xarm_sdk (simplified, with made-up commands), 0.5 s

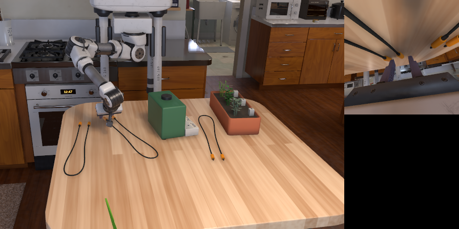R 586 -163 30, -73 -16 -66, 21 -98 0, 36. Base. Camera 2189 -178 737, -90 19 -40, 19 98 4
arm.set_servo_cartesian([585.6, -163.2, 30.4, -179.8, 48.5, 12.3])
arm.set_gripper_position(279)
base.move(0.0, 0.0, 0.0)

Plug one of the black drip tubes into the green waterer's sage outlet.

arm.set_servo_cartesian([585.0, -163.2, 15.2, -179.7, 48.5, 12.4])
